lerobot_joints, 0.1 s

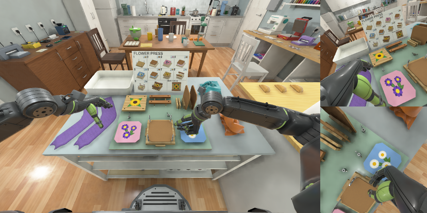R joints 76 50 -83 121 80 -75 164, 411 -92 883, 11 79 -60, 3 -61 -79, 13, tips 15 33 125, 24 61 125, 7 61 126, -10 40 66, -21 39 59. L joints 39 78 -32 131 71 -64 57, 416 251 962, 0 -35 -94, -100 -1 0, 96, tips 15 12 123, 21 -106 124, 4 -106 125, -13 -107 122, -28 -104 102. Torso joints 372. Base. Head 0 46. Camera 102 1 1342, 70 0 -72, 0 -100 0
{"right_j1.pos": 75.7, "right_j2.pos": 50.3, "right_j3.pos": -82.6, "right_j4.pos": 121.2, "right_j5.pos": 79.6, "right_j6.pos": -74.9, "right_j7.pos": 163.9, "right_grip.pos": 14, "right_thumb_x.pos": 15.2, "right_thumb_y.pos": 32.7, "right_thumb_z.pos": 124.6, "right_index_x.pos": 24.1, "right_index_y.pos": 61.1, "right_index_z.pos": 125.2, "right_middle_x.pos": 6.7, "right_middle_y.pos": 60.6, "right_middle_z.pos": 125.7, "right_ring_x.pos": -10.1, "right_ring_y.pos": 40.3, "right_ring_z.pos": 65.7, "right_little_x.pos": -21.4, "right_little_y.pos": 38.9, "right_little_z.pos": 59.4, "left_j1.pos": 39.3, "left_j2.pos": 78.4, "left_j3.pos": -32.3, "left_j4.pos": 130.7, "left_j5.pos": 70.9, "left_j6.pos": -63.5, "left_j7.pos": 57.3, "left_grip.pos": 100, "left_thumb_x.pos": 15.0, "left_thumb_y.pos": 12.0, "left_thumb_z.pos": 123.1, "left_index_x.pos": 21.1, "left_index_y.pos": -105.7, "left_index_z.pos": 124.2, "left_middle_x.pos": 4.0, "left_middle_y.pos": -106.2, "left_middle_z.pos": 125.3, "left_ring_x.pos": -12.5, "left_ring_y.pos": -106.9, "left_ring_z.pos": 121.5, "left_little_x.pos": -28.1, "left_little_y.pos": -104.4, "left_little_z.pos": 102.2, "t1.pos": 371.8, "forward.pos": 0.0, "left.pos": 0.0, "turn_left.pos": 0.0, "pan.pos": -0.1, "tilt.pos": 45.9}

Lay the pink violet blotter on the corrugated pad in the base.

{"right_j1.pos": 79.2, "right_j2.pos": 49.8, "right_j3.pos": -82.4, "right_j4.pos": 121.4, "right_j5.pos": 80.5, "right_j6.pos": -79.2, "right_j7.pos": 155.8, "right_grip.pos": 14, "right_thumb_x.pos": 15.1, "right_thumb_y.pos": 32.8, "right_thumb_z.pos": 124.6, "right_index_x.pos": 24.1, "right_index_y.pos": 61.1, "right_index_z.pos": 125.1, "right_middle_x.pos": 6.7, "right_middle_y.pos": 60.5, "right_middle_z.pos": 125.7, "right_ring_x.pos": -10.2, "right_ring_y.pos": 40.1, "right_ring_z.pos": 65.7, "right_little_x.pos": -21.0, "right_little_y.pos": 38.9, "right_little_z.pos": 59.3, "left_j1.pos": 39.3, "left_j2.pos": 78.3, "left_j3.pos": -32.3, "left_j4.pos": 130.7, "left_j5.pos": 70.9, "left_j6.pos": -63.6, "left_j7.pos": 57.3, "left_grip.pos": 100, "left_thumb_x.pos": 15.0, "left_thumb_y.pos": 12.0, "left_thumb_z.pos": 123.1, "left_index_x.pos": 21.1, "left_index_y.pos": -105.6, "left_index_z.pos": 124.2, "left_middle_x.pos": 4.0, "left_middle_y.pos": -106.2, "left_middle_z.pos": 125.3, "left_ring_x.pos": -12.6, "left_ring_y.pos": -106.9, "left_ring_z.pos": 121.5, "left_little_x.pos": -28.2, "left_little_y.pos": -104.4, "left_little_z.pos": 102.2, "t1.pos": 371.7, "forward.pos": -0.1, "left.pos": -0.2, "turn_left.pos": 0.0, "pan.pos": 0.0, "tilt.pos": 45.9}
